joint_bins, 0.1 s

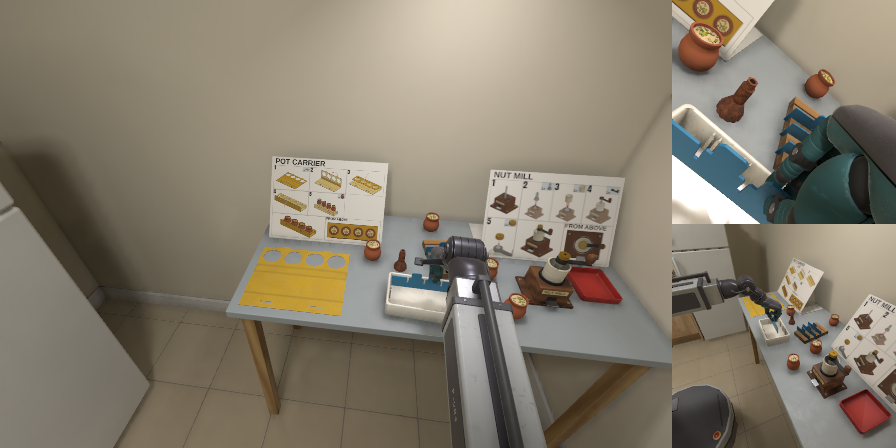R joints 5 94 33 1 -56 -3, 674 -40 918, 1 -1 -100, 100 -5 1, 0, tips 15 41 122, 23 55 121, 6 54 123, -8 28 65, -17 30 57. Torso joints 584. Camera 40 179 1578, 79 7 -61, 9 -100 0

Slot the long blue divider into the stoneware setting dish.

128 127 128 128 129 128 0 128 128 128 128 128 128 128 128 128 128 128 127 128 128 128 128
